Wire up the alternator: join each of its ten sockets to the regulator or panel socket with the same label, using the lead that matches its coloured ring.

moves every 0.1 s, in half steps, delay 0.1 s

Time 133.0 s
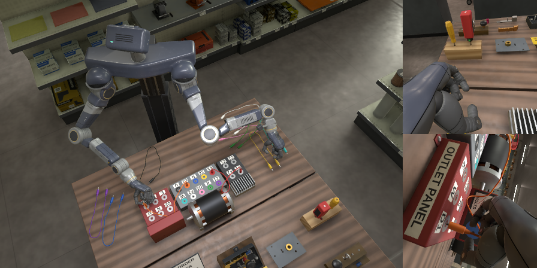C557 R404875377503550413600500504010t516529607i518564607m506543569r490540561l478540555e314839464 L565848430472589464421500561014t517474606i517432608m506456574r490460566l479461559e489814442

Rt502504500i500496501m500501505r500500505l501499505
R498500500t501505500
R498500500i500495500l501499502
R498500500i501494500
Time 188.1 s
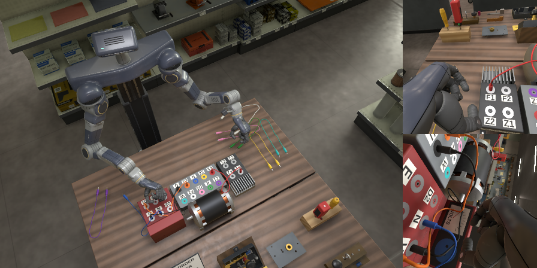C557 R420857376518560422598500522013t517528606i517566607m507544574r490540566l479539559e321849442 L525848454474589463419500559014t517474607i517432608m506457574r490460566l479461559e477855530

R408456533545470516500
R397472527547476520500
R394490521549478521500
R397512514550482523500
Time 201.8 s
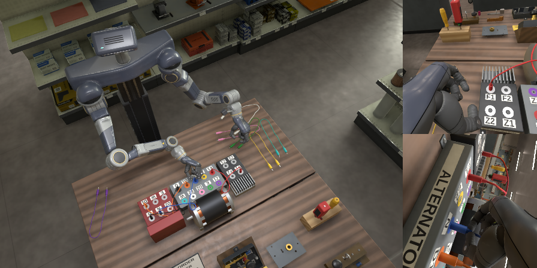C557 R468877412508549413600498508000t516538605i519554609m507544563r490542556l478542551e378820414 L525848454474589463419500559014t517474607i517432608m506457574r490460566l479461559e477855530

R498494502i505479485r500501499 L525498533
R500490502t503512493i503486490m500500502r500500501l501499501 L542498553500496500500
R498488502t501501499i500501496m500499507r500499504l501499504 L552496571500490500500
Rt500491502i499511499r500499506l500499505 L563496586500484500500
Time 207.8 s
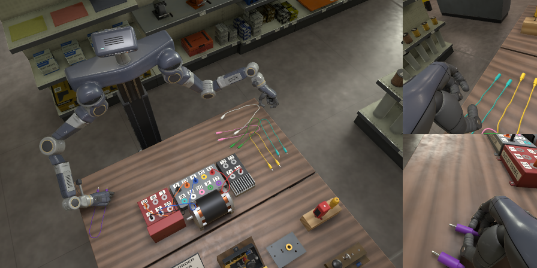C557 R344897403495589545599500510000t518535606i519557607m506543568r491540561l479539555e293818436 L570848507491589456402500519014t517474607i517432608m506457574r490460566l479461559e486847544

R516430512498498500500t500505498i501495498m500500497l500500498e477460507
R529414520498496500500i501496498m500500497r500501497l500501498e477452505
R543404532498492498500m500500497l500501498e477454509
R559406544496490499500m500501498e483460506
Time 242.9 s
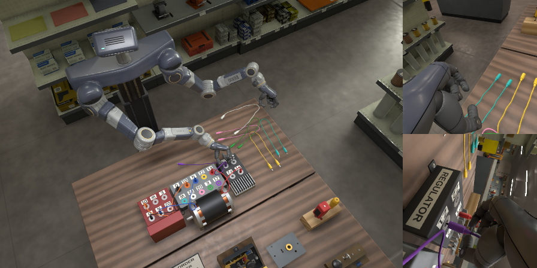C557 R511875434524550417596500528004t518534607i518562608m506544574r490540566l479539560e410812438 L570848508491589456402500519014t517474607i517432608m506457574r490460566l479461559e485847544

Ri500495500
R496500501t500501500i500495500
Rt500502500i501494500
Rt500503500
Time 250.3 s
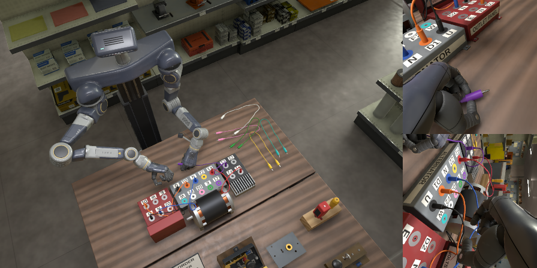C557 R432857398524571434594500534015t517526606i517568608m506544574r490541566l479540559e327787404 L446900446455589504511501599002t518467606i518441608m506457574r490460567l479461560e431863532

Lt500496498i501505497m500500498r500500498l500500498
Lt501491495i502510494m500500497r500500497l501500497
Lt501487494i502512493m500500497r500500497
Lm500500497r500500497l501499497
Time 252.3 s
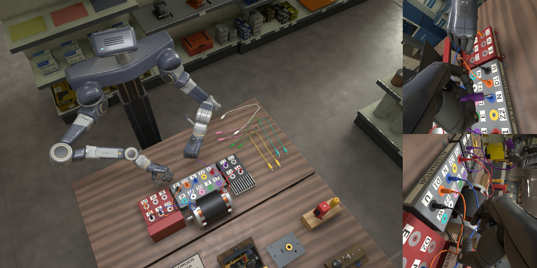C557 R432857398524571434594500534015t517526606i517568608m506544574r490541566l479540559e327787404 L474844427519596481568501573001t516466606i524445608m506455563r490457556l478458551e492843513

L595506442462510463500
L591524443462508463500
R498500502 L580546448460506463500
L554580466459506463500t504487493
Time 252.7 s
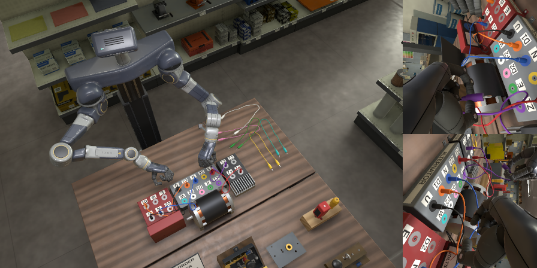C557 R432857398524571434594500534015t517526606i517568608m506544574r490541566l479540559e327787404 L495847413541579454574501568001t516465606i524445608m506455563r490457556l478458551e488846517

L530606484461504465500
L509604495468502472500
L500586500477502481500
L498564500488502490500t502488494i497510495
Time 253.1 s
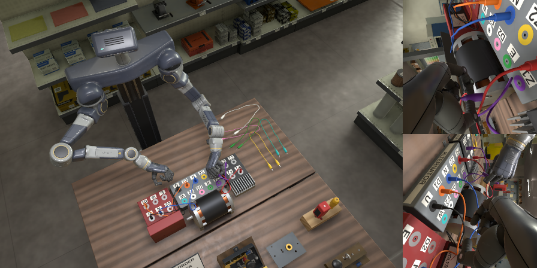C557 R432857398524571434594500534015t517526606i517568608m506544574r490541566l479540559e327787404 L502868408555552435576502565001t516465606i524445608m506455563r490457556l478458551e470858527

L498546500t502492497i496506497
L498524500t502494497i496505497
Lt502493497i498506497
hold
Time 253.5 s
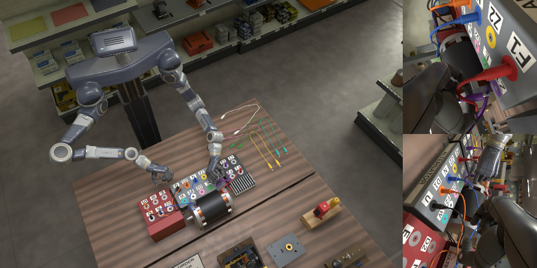C557 R432857398524571434594500534015t517526606i517568608m506544574r490541566l479540559e327787404 L502874408556550434576501565002t517466607i518443608m506455563r490457556l478458551e467859528

hold
hold
L500496502
L499482504
L497462506
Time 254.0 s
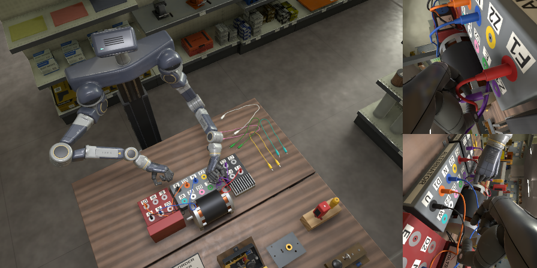C557 R432857398524571434594500534015t517526606i517568608m506544574r490541566l479540559e327787404 L501874408555551434576501565002t516466607i518443608m506455563r490457556l478458551e467859528

L497440508e522492501
L495422509500502500500
L496402513500504500500
L495384519498504500500
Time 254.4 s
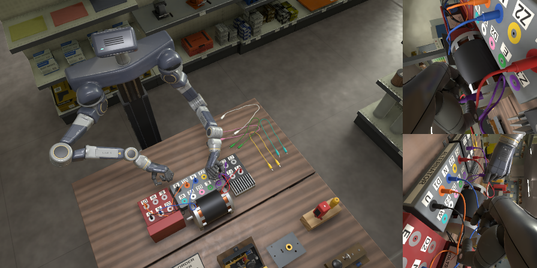C557 R432857398524571434594500534015t517526606i517568608m506544574r490541566l479540559e327787404 L501856410555550433577501564002t517466607i518443608m506455563r490457556l478458551e473857527

L495378525498504500500
L494378529500504500500
L495378533500504500500
L495380535500506500500e571444488
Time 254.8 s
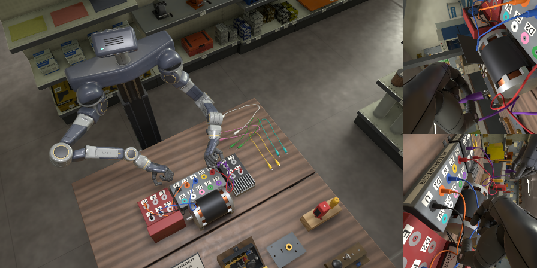C557 R432857398524571434594500534015t517526606i517568608m506544574r490541566l479540559e327787404 L500833415553550431579502562002t517466607i518443608m506455563r490457556l478458551e486849524

L495380535500506500500t502491496i502508496e573436488
L497382535500504500500t502490495i502509495e568430484
L496388529500504500500t502489494i502510494
L497408519500504500500t502488493i502512493
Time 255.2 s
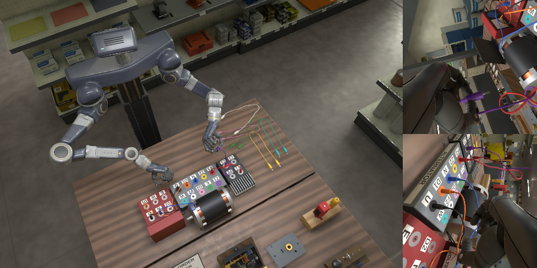C557 R432857398524571434594500534015t517526606i517568608m506544574r490541566l479540559e327787404 L499808422550550430581501559001t517466607i519443608m506455563r490457556l478458551e501834521

L501486490500504500500t502487493
L507566461498504500500t502486493i503513493
L511608448498506500500
L509614448500506498500
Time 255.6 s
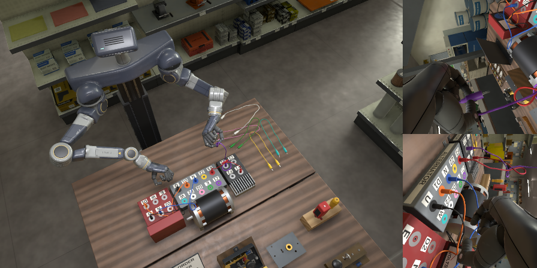C557 R432857398524571434594500534015t517526606i517568608m506544574r490541566l479540559e327787404 L500810417547550428583502556001t517466606i518444608m506455562r490457556l478458551e497838520

L508614454500504498500e456544506
L505614461500504500500
L501616478500504500500
L495620493500504500500
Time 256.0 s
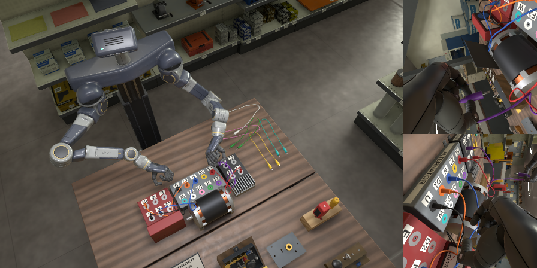C557 R432857398524571434594500534015t517526606i517568608m506544574r490541566l479540559e327787404 L502835407545550426585502553001t517466607i518444608m506455562r490457556l478458551e487848522

L495620505500504500500t501488494i502511494
L495618509500504498500t501492496i502508496
L497604506500506498500t501493497i501506497
L500584502500506500500
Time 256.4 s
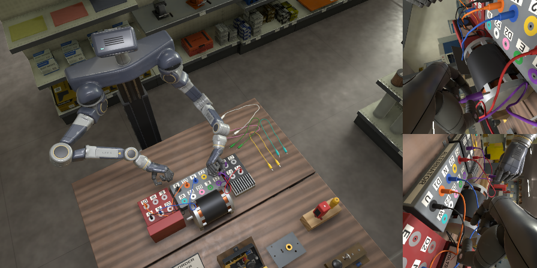C557 R432857398524571434594500534015t517526606i517568608m506544574r490541566l479540559e327787404 L500861408543550425587501550001t517466607i519444608m506455562r490457556l478458551e475856526

L502562502e492504503
L500544500500502500500
L500524502
hold
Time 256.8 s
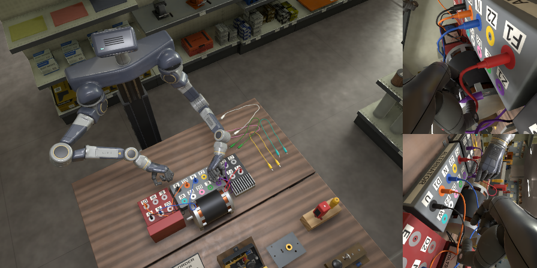C557 R432857398524571434594500534015t517526606i517568608m506544574r490541566l479540559e327787404 L501874407541550424588501548002t517466607i518443609m506455562r490457556l478458551e473857526

hold
hold
hold
hold
L498504502495498509500
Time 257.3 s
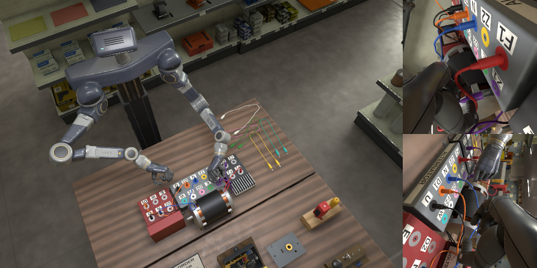C557 R432857398524571434594500534015t517526606i517568608m506544574r490541566l479540559e327787404 L501874408541550424588501548002t517466607i518443609m506455562r490457556l478458551e473857526

L496508503492498513500
L496510503493498509500
L498506502497500505500
L500508502
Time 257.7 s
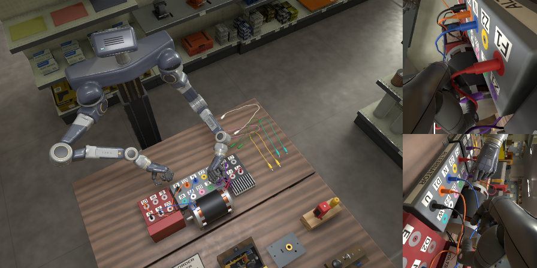C557 R432857398524571434594500534015t517526606i517568608m506544574r490541566l479540559e327787404 L500876408538550422587510548002t517466607i518443609m506455562r490457556l478458551e471858526

L500510502
L498510502
L498510502
L500508502
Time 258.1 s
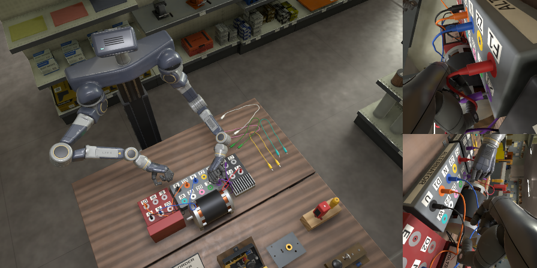C557 R432857398524571434594500534015t517526606i517568608m506544574r490541566l479540559e327787404 L501878408538549422587510548001t516466607i518443609m506455562r490457556l478458551e470858526

Lt502492496i502508495
Lt502490496i502509495
Lt502489495i502511494
Lt503488494
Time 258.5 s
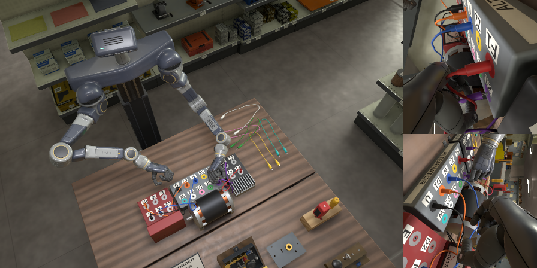C557 R432857398524571434594500534015t517526606i517568608m506544574r490541566l479540559e327787404 L501878408538550422587510548001t516465606i519443608m506455562r490457556l478458551e470858526

L499504504t503484491i503515491
L495502509t504479487i504519486m500500501
L493502509i504520486
L495504507
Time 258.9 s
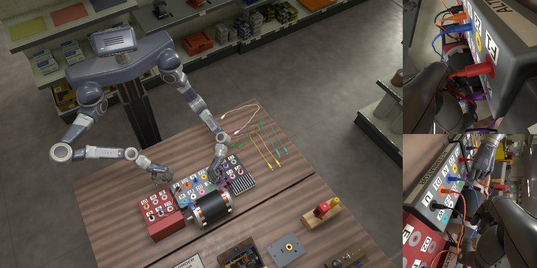C557 R432857398524571434594500534015t517526606i517568608m506544574r490541566l479540559e327787404 L500878408538550422587510548001t516465606i519444608m506455563r490457556l478458551e469858527

L497506506
L499510506
L501514506
hold
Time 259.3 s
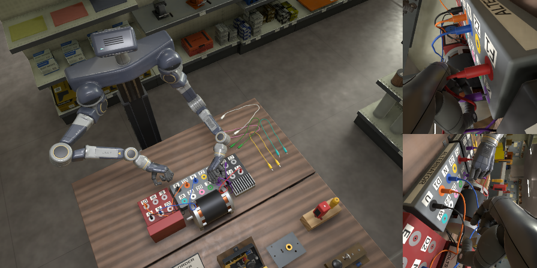C557 R432857398524571434594500534015t517526606i517568608m506544574r490541566l479540559e327787404 L500879409538549422587510548001t515465606i519443608m506455563r490457556l478458551e469859527

hold
L498506502t505479487i504520486m500500499
L498504500t504483490i503517489m500501501r500500501l500501501
L498502502t503493495i501506495m500501505r500500503l500500503
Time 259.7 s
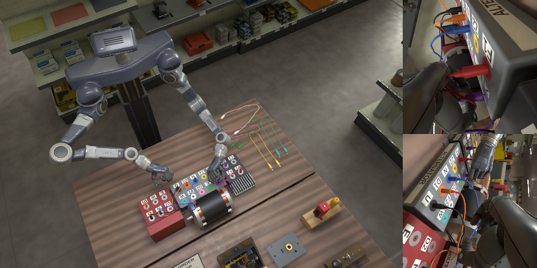C557 R432857398524571434594500534015t517526606i517568608m506544574r490541566l479540559e327787404 L500879408538550422587510548001t515465606i519443608m506455563r490457556l478458551e469858527

L498496502502500498500t502503501i499495499m500500508r500501506l501502507
L500482502505500489500t502505500i499492499m500499507r500503508l501502504
L500470502508500483500t502506501i499492500m500502505r500502506l500501502
L500476502m500501504r500502503l500500502
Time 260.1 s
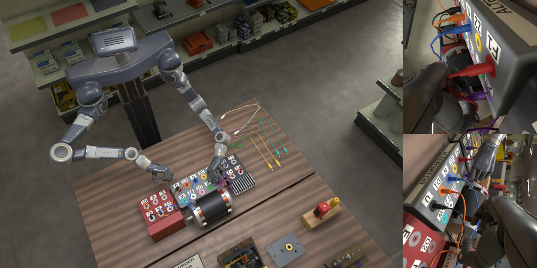C557 R432857398524571434594500534015t517526606i517568608m506544574r490541566l479540559e327787404 L501876409541550424587502549008t517470607i518436607m506456572r490460564l478460556e470858527

L498490502501500496500t500501500i500499501r500500502
hold
Ll501500501
Lt500496500i500504500l501501501
Lt500495500i500505500
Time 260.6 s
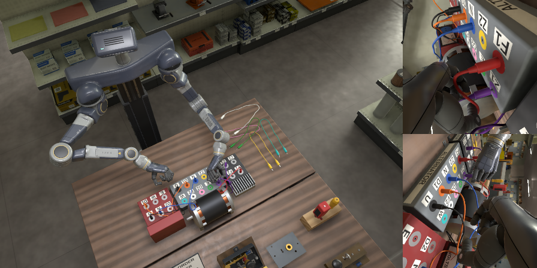C557 R432857398524571434594500534015t517526606i517568608m506544574r490541566l479540559e327787404 L500875409542550424587500549009t517471607i518435608m506456574r490460566l479460559e471858527

L500500500i500505500
Li501506500
Li501506500
L498500502t500499500i501506500
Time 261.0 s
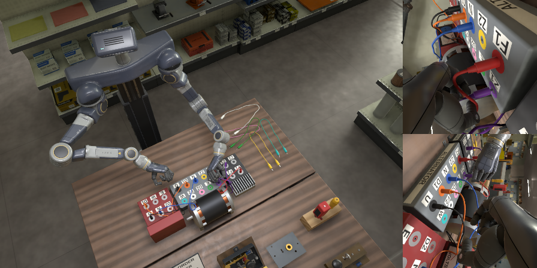C557 R432857398524571434594500534015t517526606i517568608m506544574r490541566l479540559e327787404 L501875408542550424587500549001t517466607i518442608m506456574r490460566l479461559e471858527

Lt500498500i501506499
Lt500497500i500506499
Lt501498498i501504498
Lt501489493i502511492m500500498r500500498l500500498
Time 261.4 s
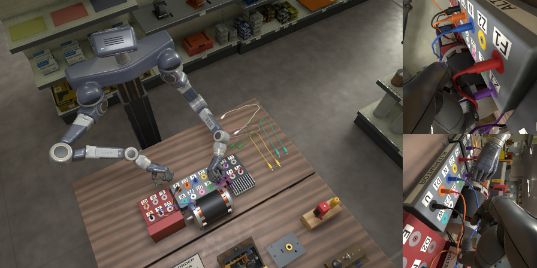C557 R432857398524571434594500534015t517526606i517568608m506544574r490541566l479540559e327787404 L501875408542550424587500549000t517465607i519447609m506456574r490460566l479461559e471858527

L498502502t502481488i504518487m500500497r500500497
Lt503480487i504519485m500500497l501500497
L500506502m500500497r500500497
L501510504i504519486m500500497r500500497l501499498
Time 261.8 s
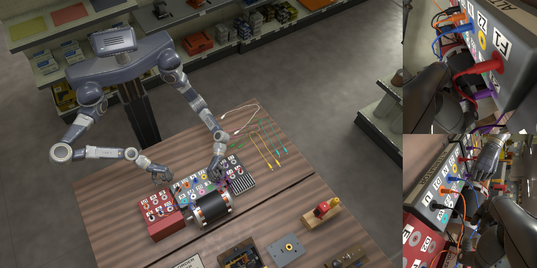C557 R432857398524571434594500534015t517526606i517568608m506544574r490541566l479540559e327787404 L500876408542550424587500549000t517463605i519448608m506456571r490460563l479461557e471858527

L501514504t503481488m500500497l501499498
L501518504m500500497r500500497l500500498
L503522504m500500497l500500498
L503526504
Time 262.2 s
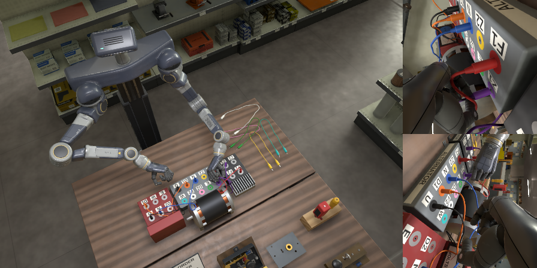C557 R432857398524571434594500534015t517526606i517568608m506544574r490541566l479540559e327787404 L501876409542549424587501549000t517463605i519447608m507456567r490460560l479460554e470858527

L503530504m500500497r500499497l500499498
L505534505
L507532507
Lm500499498r500499499l500499499
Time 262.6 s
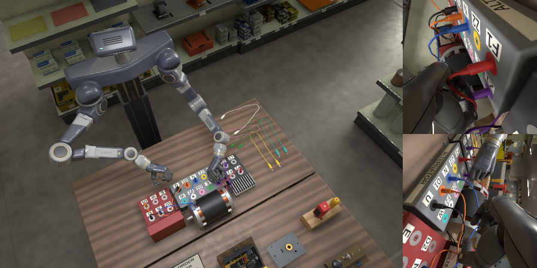C557 R431857398524571434594500534015t517526606i517568608m506544574r490541566l479540559e327787404 L501877408542549424587501549000t517462605i519447608m507456564r490459557l479459552e470858526

hold
hold
R502482500 L501510506r499499499
R493464493e491452505 L498494502e508498503
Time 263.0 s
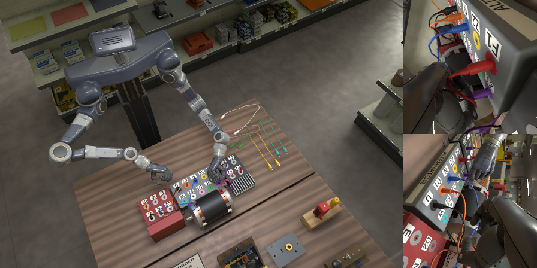C557 R431856398524571434594500534015t517526606i517568608m506544574r490541566l479540559e327785404 L501877408542550424587501549000t517462605i519447608m507455562r490458556l478459551e470858526

R469462478496504499500e460460516 L498488502t503488494i503512491m500500503r500500501l500500501
R440470464489508495500e433486528 L499488504t501499499i500498497m500501506r500501503l500501503
R416482451483516494500 L499488504t500508502i499488500m500501510r500502508l501502507
R407492444483522494500 L499486504t499510502i498487500m500501505r500501505
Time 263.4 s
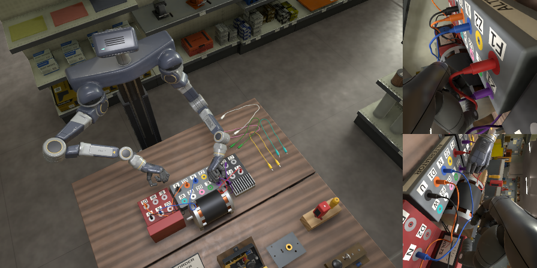C557 R423850391522567429595500530015t517526606i517568608m506544574r490541566l479540559e314782410 L501877408542550424587500549000t518463605i519445607m507456567r490459558l478459553e471858527

R409498438485528496500 L496490503t499511503i498488501r500500503
R410500436488530498500 L498492502t499504500i499496500m500500503r500500502l500500502
R412502438490532499500e447518540 L499484506t500501499r500500502
R412500438492532501500e457512538 L496472513502498500500r500500502
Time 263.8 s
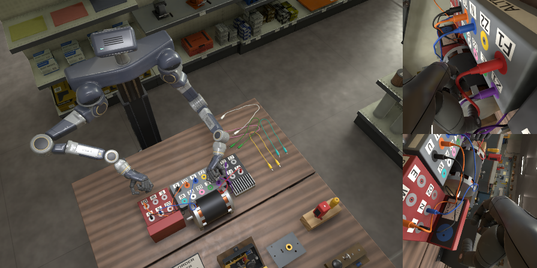C557 R402849377508559419600499509015t517526606i517568608m506544574r490541566l479540559e299789421 L500874409542550424587500549013t517473607i517433607m507457572r490460564l479461558e471858527

R411498438492532501500e465510535 L489458520505490503500r500500502l500500501
R410498436494532501500e468508533 L483444525509480507500
R410498436496532501500e477502525 L488434530514466510500
R412498436496534501500 L497430535518456514500
